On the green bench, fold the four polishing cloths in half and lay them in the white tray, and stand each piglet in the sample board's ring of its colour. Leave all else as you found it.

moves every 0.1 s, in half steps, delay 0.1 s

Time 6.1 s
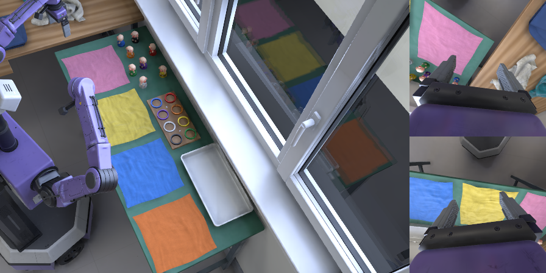C559 R424877483500600500427500569094e448845406 L380865591500600500427500569094e329836529

hold
R501502504500502500500 L502502500500504500500
R501504511500508500497e505504512 L504506501500508500497
R501506519500516500500e507504520 L508510502500514500500
R501510529500522500497 L509516504500520500497
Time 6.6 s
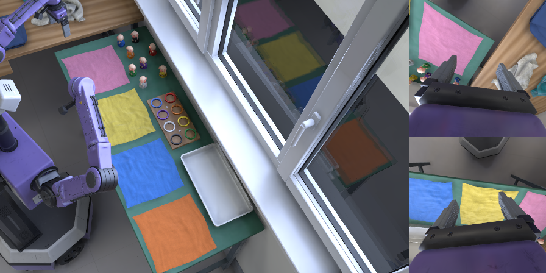C559 R424877484500600500429500571091e448845407 L380866591500600500429500571091e329836529

R503512538500528500500 L513520505500528500500
R502518548500536500497 L515524506500536500497
R505518555500540500500 L517526506500540500500
R504520557500542500497 L519528507500542500497
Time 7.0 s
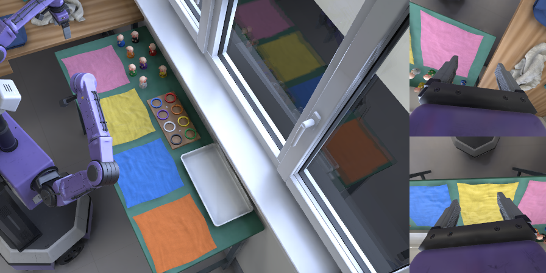C559 R424880491500600500443500582085e449845413 L382869592500600500443500582085e330836531

R504520557502542500500 L518528509500542500500
R505520555502542500497 L518528509500542500497
R504520557502542500500 L519528507500544500500
R504518557500542500497 L521528507500542500497
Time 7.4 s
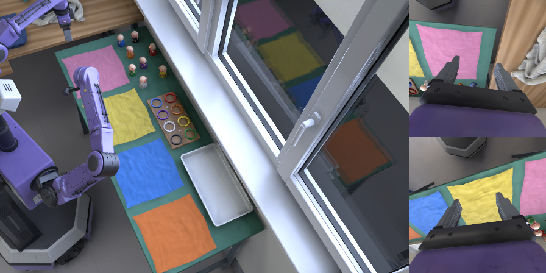C559 R425883501500600500466500594079e448845421 L386874594500600500466500594079e330838533

R504518557500542500500 L519530507500542500500
R504520557500542498497 L519528507500542498497
R504520557500542498500 L519528507500542498500
R505520555502542499497 L519528507500542500497
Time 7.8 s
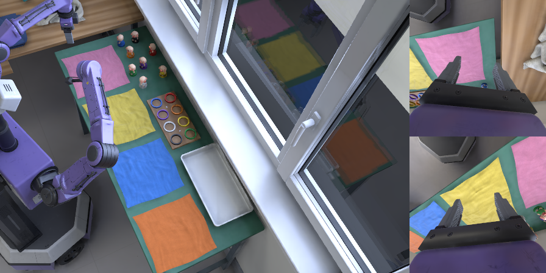C559 R426887511500600499491501600073e446845430 L389879595500600500492500600073e331840536

R505520555502542500500 L519528507500542500500
R504520557502542500497 L519528507500542500497
R504520557500544500500 L519528507500542500500
R504518557500544500497 L519528507500542500497
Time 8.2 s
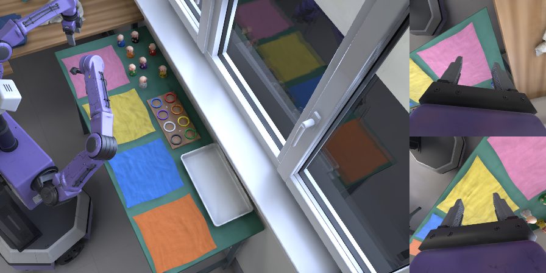C559 R426890521500600500517500598067e444847439 L392884596500600500518500598067e332842539

R504520557500542500500 L521528507500542500500
R504520557502542500497 L521528507500542500497
R504520557502542499500 L519530507500542500500
R504518557502542499497 L518530509500542498497
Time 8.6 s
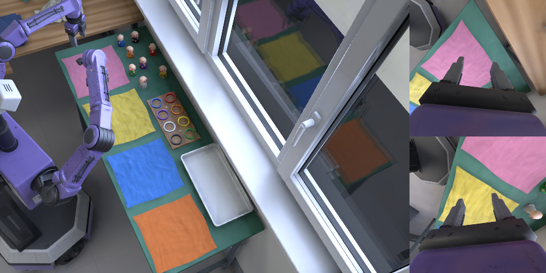C559 R427894531500600499543501590061e441849448 L396889598500600500542500591061e334845542

R505518555500542498500 L519528507500542498500
R505518555500542500496 L519528507500542500496
R504520557500542500500 L519528507500542500500
R504520557502542500500 L519528507500542500500
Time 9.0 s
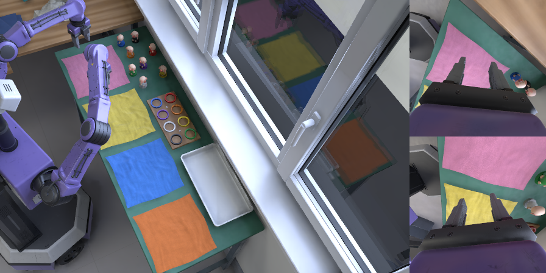C559 R428897541500600499564501576054e436853457 L399895599500600500564500577054e335848545

R503520554502540499500 L519526507500540500500
R502516548502536499497 L517524506500538500497
R504514542500532500500 L515520506500532500500
R504512534500526500500 L511518505500526498500
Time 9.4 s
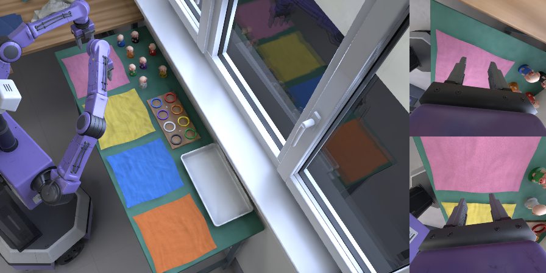C559 R428900550500600500581500559051e430858466 L402899600500600500581501559051e338852547

R503510528500520500500 L509514504500520498500
R501506521500516498500 L506510501500516500500
R501504513 L504506501502510500500
hold
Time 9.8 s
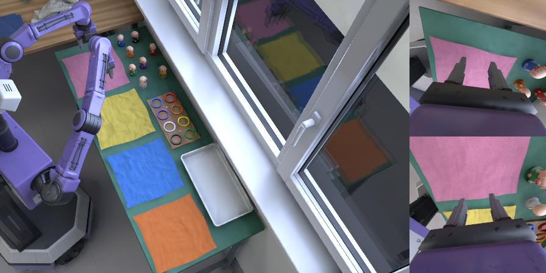C559 R429902555500600499588500548051e425863473 L404902601500600500587500548051e339854548

R500500502502502500500
hold
hold
R500500500 L500502500
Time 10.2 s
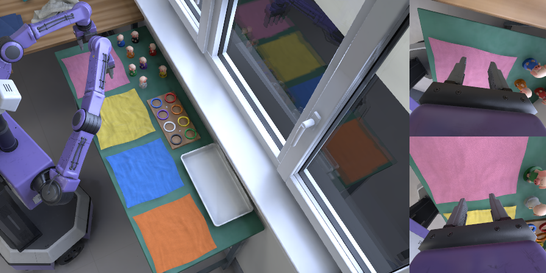C559 R429902556500600500588500547051e424864473 L404902601500600500588500547051e339854548

R499510498 L500510498
R497520495 L499520498500502500500
R494536492500502500500 L497536495
R494546492 L497546495500504500500
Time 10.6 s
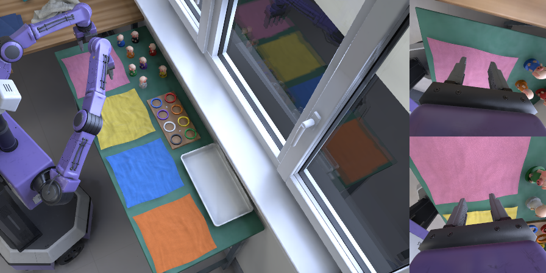C559 R428904555500600500588500547051e426864473 L404904601500600500588500547051e338853548

R492548492500502500500 L497548495
R492544492500502500500 L497544497
R494534492 L497534497500502500500
R496524493500502500500 L499524498
